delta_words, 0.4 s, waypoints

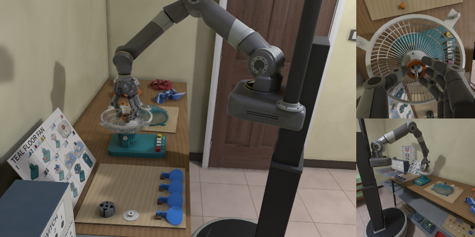R -216 620 1359, 3 100 1, 96 -2 -28, 45, tips 0 -33 175, 30 22 177, 0 35 179, -30 21 176. Base. Camera 805, 2 42 91, 100 -6 0

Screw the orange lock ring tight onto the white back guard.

R left 1 down 7 tipright 1 close 15t500510498i500498500m500484497r500500500 B500500500
